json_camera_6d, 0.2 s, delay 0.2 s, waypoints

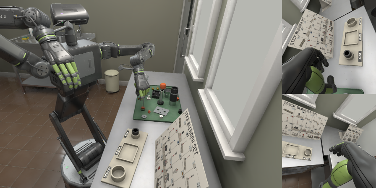R -273 -56 623, -3 86 51, 78 35 -53, 96, tips 15 -12 123, 21 106 124, 4 106 125, -13 107 122, -28 104 102. L -10 26 983, -3 86 50, -34 -48 81, 15, tips 17 -26 106, 17 -67 107, 6 -44 74, -10 -40 66, -22 -39 60. Base. Camera 721, 3 -86 -51
{"right": {"position": [-0.273, -0.056, 0.623], "rotation": [0.631, -0.379, 0.677, 0.775, 0.346, -0.528], "gripper": 0.096, "thumb": [0.015, -0.012, 0.123], "index": [0.021, 0.106, 0.124], "middle": [0.004, 0.106, 0.125], "ring": [-0.013, 0.107, 0.122], "little": [-0.028, 0.104, 0.102]}, "left": {"position": [-0.010, 0.026, 0.983], "rotation": [-0.940, 0.149, -0.307, -0.341, -0.483, 0.807], "gripper": 0.015, "thumb": [0.017, -0.026, 0.106], "index": [0.017, -0.067, 0.107], "middle": [0.006, -0.044, 0.074], "ring": [-0.010, -0.040, 0.066], "little": [-0.022, -0.039, 0.060]}, "base": [0.000, 0.000, 0.000]}

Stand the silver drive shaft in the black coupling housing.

{"right": {"position": [-0.273, -0.056, 0.623], "rotation": [0.631, -0.378, 0.678, 0.775, 0.345, -0.529], "gripper": 0.096, "thumb": [0.015, -0.012, 0.123], "index": [0.021, 0.106, 0.124], "middle": [0.004, 0.106, 0.125], "ring": [-0.013, 0.107, 0.122], "little": [-0.028, 0.104, 0.102]}, "left": {"position": [0.005, -0.033, 1.021], "rotation": [-0.991, 0.035, -0.127, -0.127, -0.507, 0.852], "gripper": 0.012, "thumb": [0.018, -0.028, 0.106], "index": [0.017, -0.065, 0.107], "middle": [0.006, -0.044, 0.074], "ring": [-0.010, -0.041, 0.065], "little": [-0.021, -0.039, 0.060]}, "base": [0.000, 0.000, 0.000]}
